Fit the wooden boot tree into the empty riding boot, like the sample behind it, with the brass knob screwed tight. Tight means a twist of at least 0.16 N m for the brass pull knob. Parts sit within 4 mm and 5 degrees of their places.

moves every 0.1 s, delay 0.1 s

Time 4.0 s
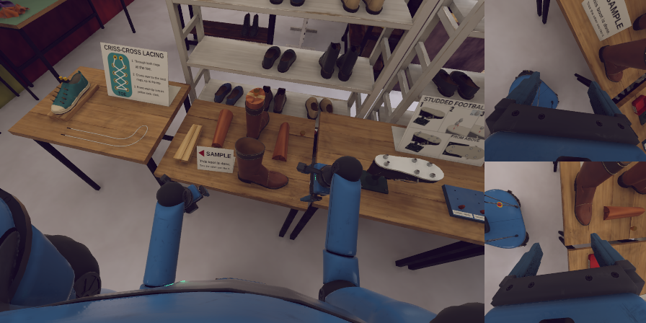C556 R557686345477593528512475596094e558657254 L456698335506594534582476552094e447657237 E508556

hold
L490498499497496502500
L475495498493491506500
L461492498490487509500
L452489497490484509500
L446488494492482508500
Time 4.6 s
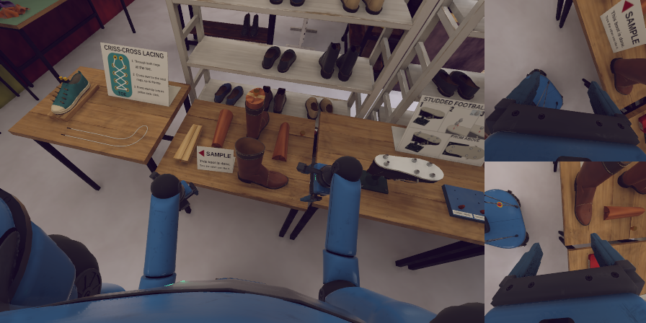C556 R557687345477593528512475596094e558657254 L440695334491597521573492568094e449658244 E508556

L442488491494481507500
L441488488497481506500
L441488485500481505500
L441489483502481505500
L442489481504482505500
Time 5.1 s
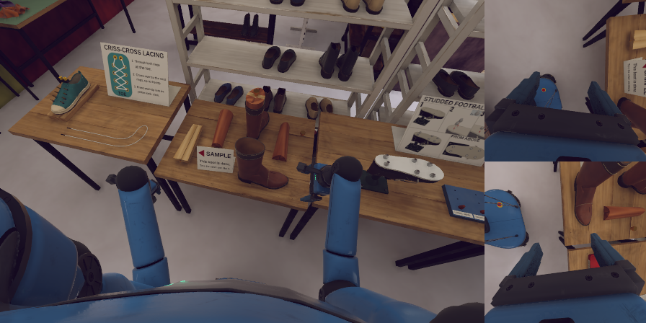C556 R557686345477593528512475596094e558657254 L408688327476596511544500590094e450659251 E508556

L443490480506483506500
L443490479507483506500
L443490477508483506500
L444491476509483506500
L445491475510483506500
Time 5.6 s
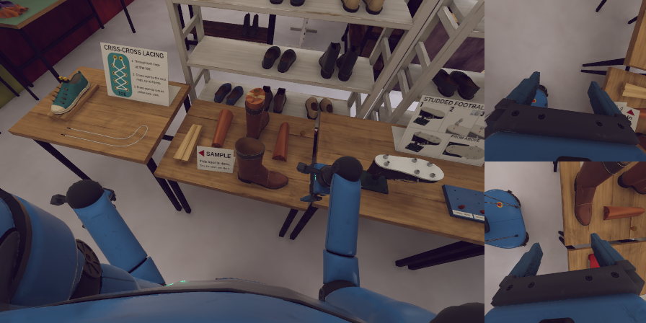C556 R557687345477593528512475596094e558657254 L374683314462591516511488599094e450659252 E508556

L445491474511484506500
L448492475511486506500
L453492477511487506500
L460493480510489505500
L466494483508491504500
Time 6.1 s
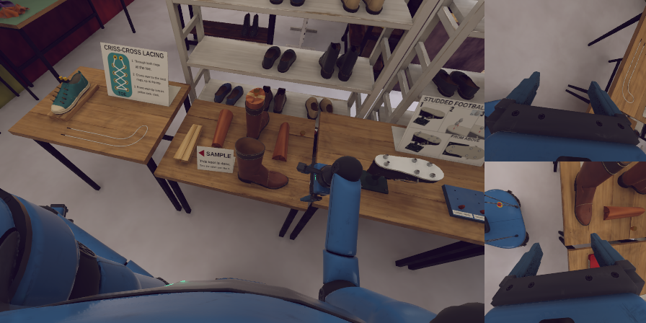C556 R557686345477593528512475596094e558657254 L349679302450584523489468594094e446659255 E508556

L478496489505494503500
L491498496
hold
hold
hold
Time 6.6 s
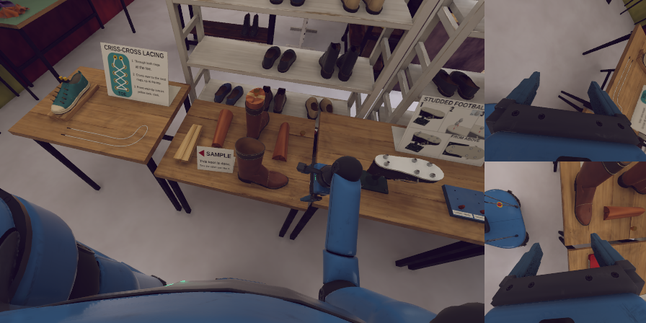C556 R557687345477593528512475596094e558657254 L345678300448582523486465593094e444658256 E508556

B501500500
B505500500
B509501500
B514502500
B518502500
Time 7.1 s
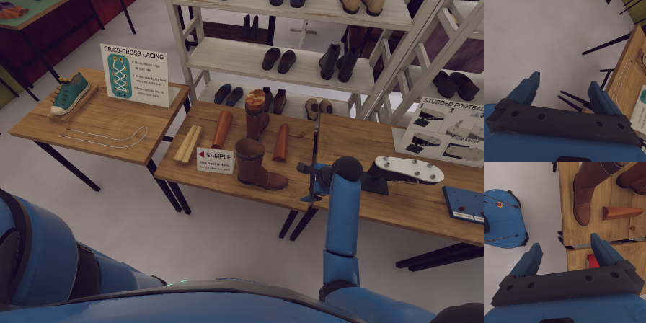C556 R557686346477593528512474596094e558657255 L345678301447582523486465593094e444659257 E508556

L500501502 B522502500
B526502500
B530502500
B532502500
B534503499
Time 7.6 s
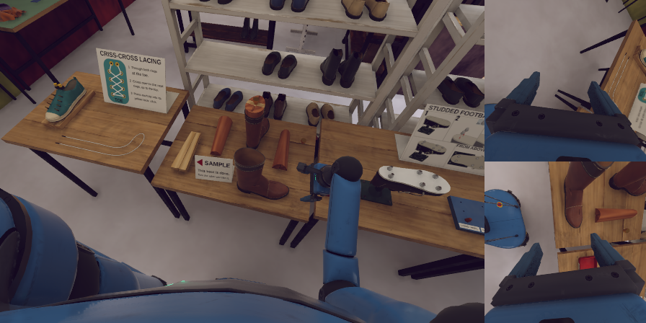C556 R557686345477593528512475596094e558657253 L345678300447582523486465593094e444658254 E508556

B536503499
B539504500
B540504500
B540503500
B539503500
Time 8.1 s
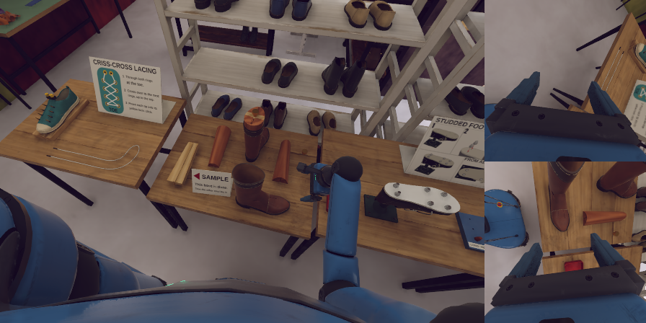C556 R557687345477593527512475596094e558657252 L345679300448582523486465593094e444658253 E508556

B539503500
B537503500
R500499499 B536503500
B534503499
B531503499
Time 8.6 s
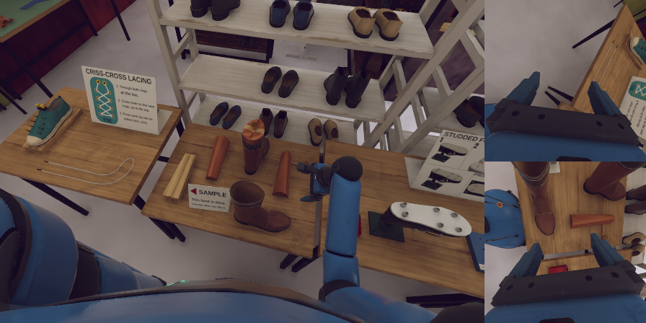C556 R557686345477593527512475596094e558657252 L345678300447582523486465593094e444658254 E508556

B528503500
B525502500
B521502500
B516501500
B512501500
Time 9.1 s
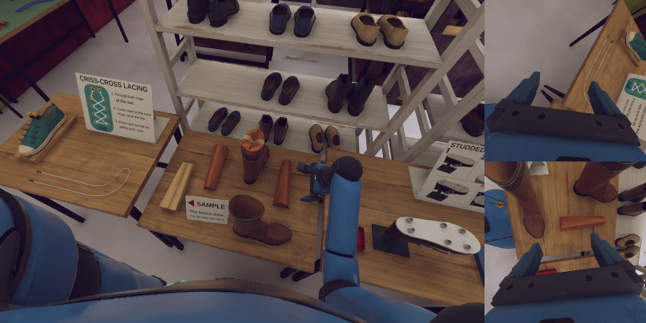C556 R557687345477593527512475596094e558657253 L345678300447582523486465593094e444658254 E508556

B508501500
hold
hold
hold
hold
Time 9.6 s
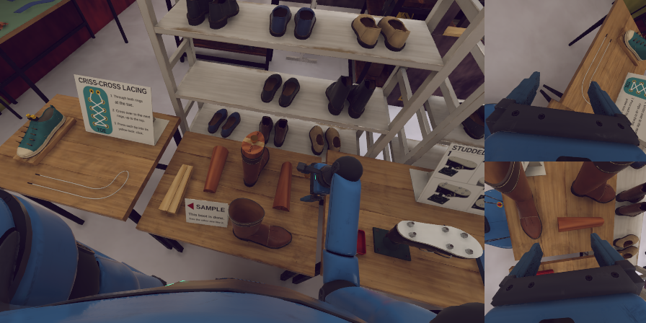C556 R557686345477593528512475596094e558657254 L345678300447582523486465593094e444658256 E508556

hold
hold
hold
R500504500e500504500 L500504500e500504500
R500510499e500511500 L500511499e500511500
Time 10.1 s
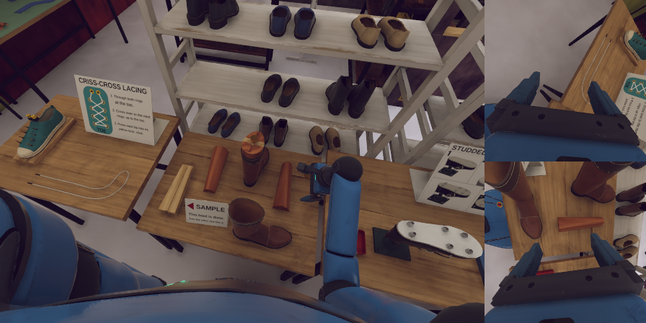C556 R557687345477593527512475596094e558656254 L345679300447582523486465593094e444658256 E508556

R500518499e500518500 L500518499e500518500
R500523500e500521499 L500523500e501521500
R500526500e500521499 L500526501e502521499
R500523500e500520499 L500522501e501520500
R500519500e500520500 L500519500e500520500
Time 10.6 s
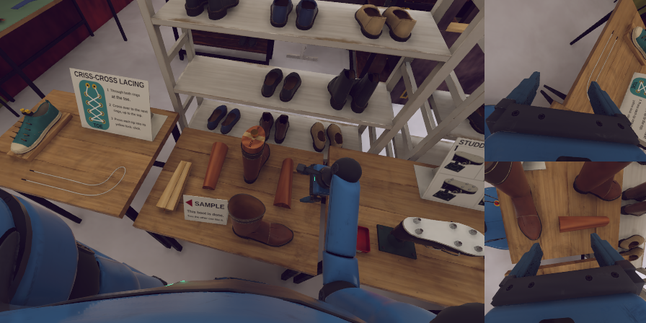C556 R557688345477593527512475596094e558657254 L345680300448582523486465593094e444659256 E508556

R500519500e500520500 L500519499e500520500
R500519500e500520500 L500520499e500520500
R500517500e500520501 L500517500e499520500
R500512500e500518502 L500511500e498519501
L500504500
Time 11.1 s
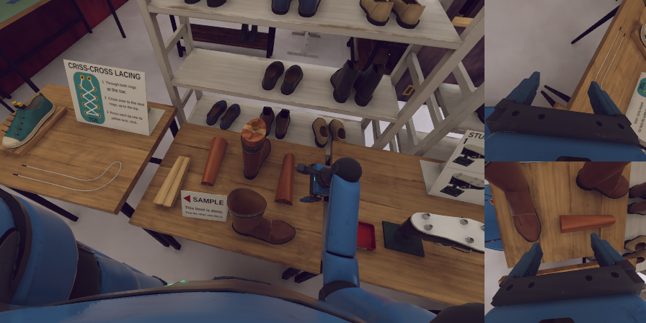C556 R557687345477593528512475596094e558657254 L345679300447582523486465593094e444658256 E508556

hold
hold
hold
hold
R500504501502488494500
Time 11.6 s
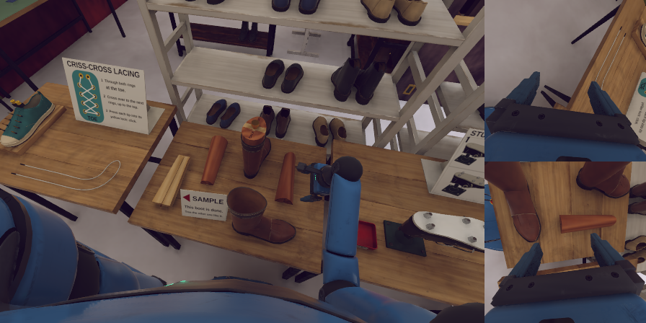C556 R557687345477593527510474596094e558657254 L345678300447582523486465593094e444658256 E508556

R500509503503476488500
R499510503503473486500
R499510503503473486500
R500509503503472486500
R500509503503472486500
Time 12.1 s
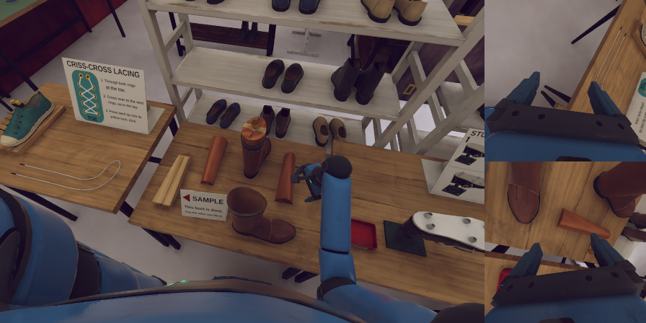C556 R557692347489596524453474584094e557657256 L345678300447582523486465593094e444658256 E508556

R500509503503472486500
R499509502502472487500
R499509503502472487500
R499509503502472487500
R499509503501472487500
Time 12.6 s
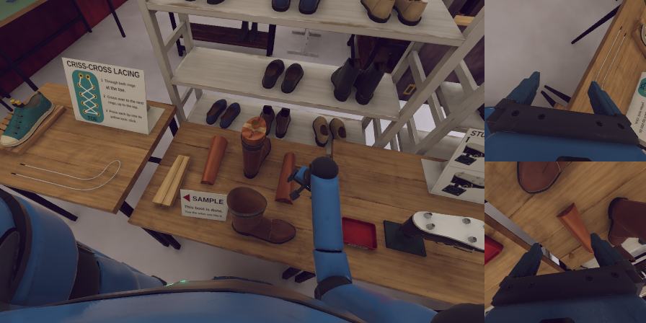C556 R556697349500597525415487550094e555657256 L345678300447582523486465593094e444658256 E508556

R500509503500472487500
R500509504501472487500
R499509504500472487500
R499509503500471487500
R499508504500471488500
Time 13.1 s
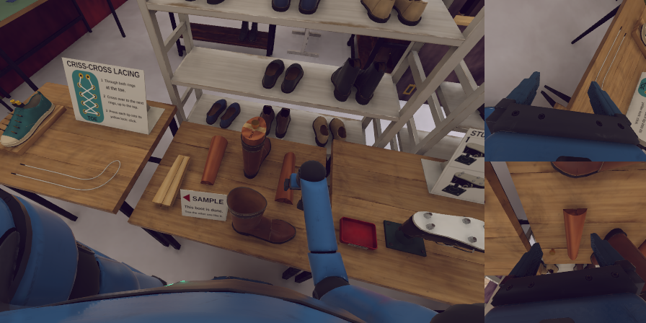C556 R556702351510596528401511498094e554657255 L345678300447582523486465593094e444658256 E508556

R499508503499472487500
R499508504499472487500
R499509504499472487500
R499508504499472487500
R499508504499472487500
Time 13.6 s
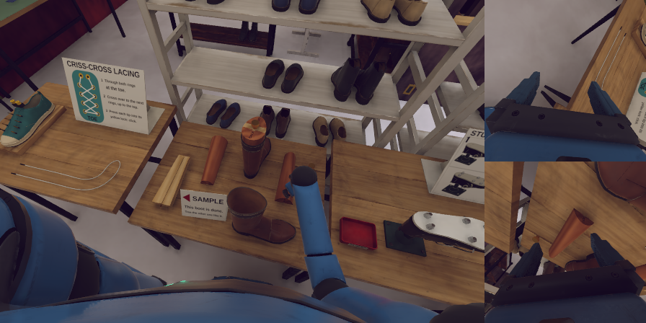C556 R556707353517593534426535443094e553657254 L345678300447582523486465593094e444658256 E508556

R498508504499472487500
R498508504498472487500
R499509504498472486500
R499509504498472486500
R498509503498472487500
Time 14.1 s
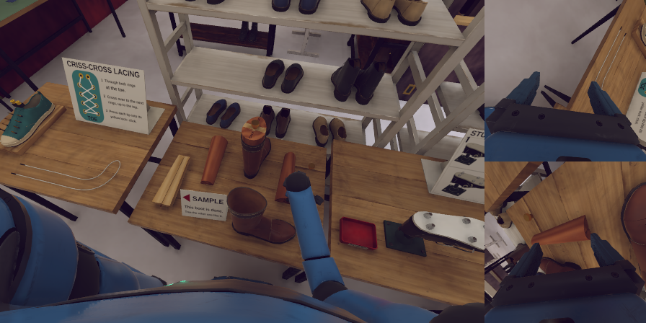C556 R555712355520589540471544415094e553657252 L345678300447582523486465593094e444658256 E508556

R498508504498473487500
R498508504498473486500
R497508504498472486500
R497509504498472485500
R498509505499473485500
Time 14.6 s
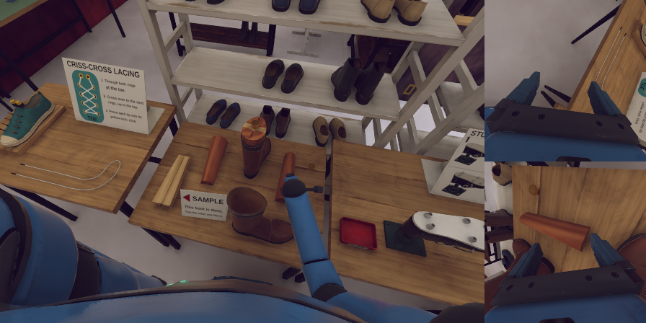C556 R553717358521585548536539415094e553658251 L345678300447582523486465593094e444658256 E508556

R498509505499473486500
R497509504498473485500
R497509504498473485500
R497509504498473485500
R498509504499474485500
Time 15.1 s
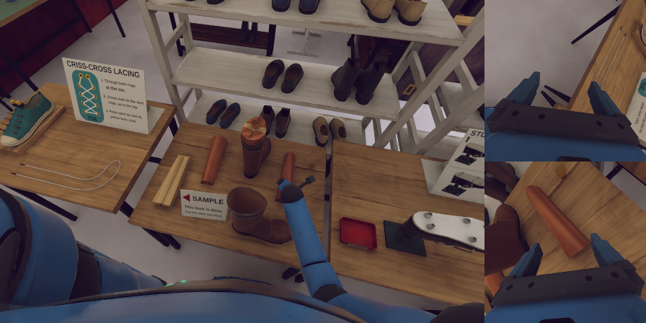C556 R552722360518582555578521442094e553658251 L345678300447582523486465593094e444658256 E508556

R498508504499476486500
R498508503499479488500
R498506503500483490500
R498504502500488492500
R499502501500493496500
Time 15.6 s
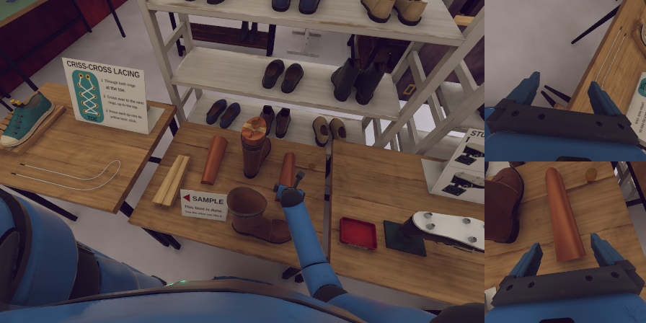C556 R551726362515579560597501474094e553658251 L345678300447582523486465593094e444658256 E508556

R499501501500497499500
hold
R500500500500500500500
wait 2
R500511501
R500523502
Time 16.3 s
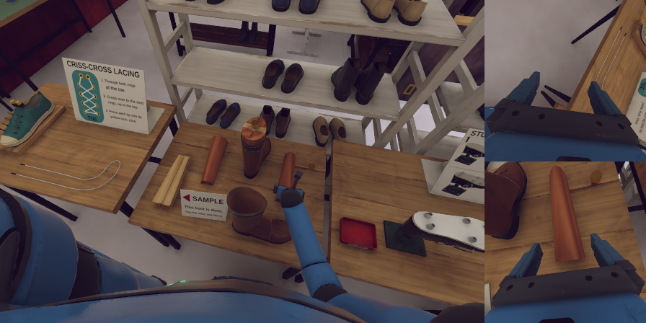C556 R551727362514579560597500477094e553658252 L345678300447582523486465593094e444658256 E508556

R500526502
R500524501
R500522501
R500520500
R500516500
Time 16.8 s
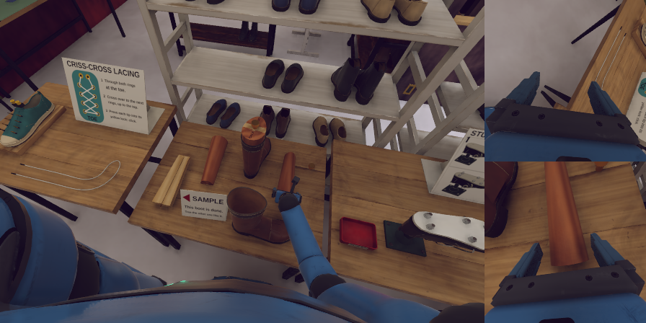C556 R551741363514579560597500477094e552656259 L345678300447582523486465593094e444658256 E508556

R500514499
R500509500
R500504499
hold
hold
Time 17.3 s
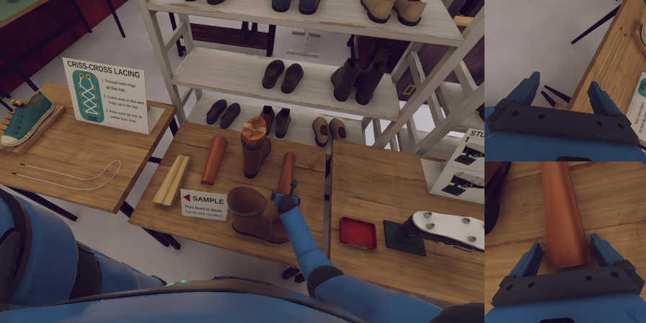C556 R551745364514578561597500477094e552656262 L345679300448582523486465593094e444659257 E508556

R501504500499500500492
hold
hold
hold
hold
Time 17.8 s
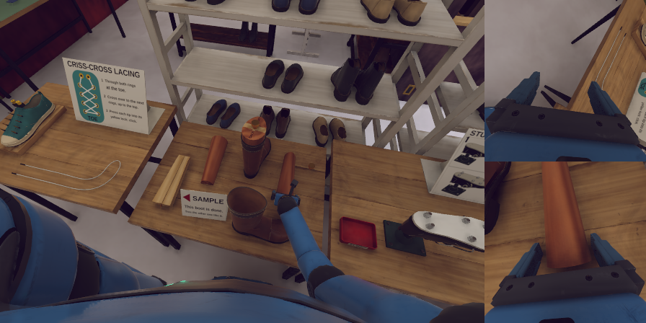C556 R551745364514578560597500477088e552656262 L345679300448582523486465593094e444659256 E508556

R501504500499500500492
hold
hold
R501501500498500500500
R502488500493501501492
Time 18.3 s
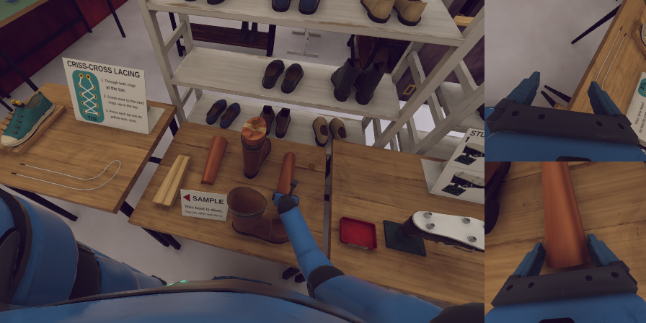C556 R550745364514579560597500477084e552655262 L345679300448582523486465593094e444659256 E508556

R501472501487501503500
R498462502485501506500
R495461501485503508500
R493465502488505511500
R491469505490508514500
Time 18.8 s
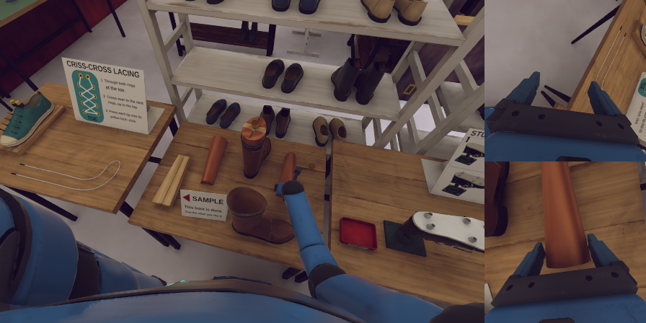C556 R549728364505593537596506471084e553655264 L345678300447582523486465593094e444658256 E508556

R491473505491510515500
R492474506493510514500
R493475506494511514500
R494477505494511514500
R494479505494511514500
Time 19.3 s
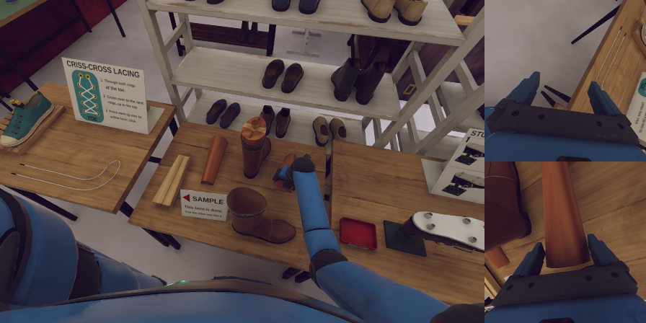C556 R545714366485596525583525451084e554652272 L345678300447582523486465593094e444658256 E508556

R496479506495512514500
R497481506496513513500
R498482505496513513500
R498483504496513513500
R500483505496513513500
